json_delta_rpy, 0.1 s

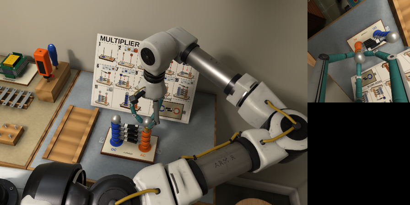R 415 -240 170, 0 1 -100, 90 43 0, 29, tips 0 -18 199, 19 11 199, -18 11 199. Base. Camera -137 -253 870, 68 0 -74, 10 -99 9

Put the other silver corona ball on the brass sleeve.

{"arm": {"position": {"x": 0.2, "y": -0.4, "z": -2.4}, "rotation": {"roll": -0.3, "pitch": -0.4, "yaw": 0.0}, "grip": 0.08}}
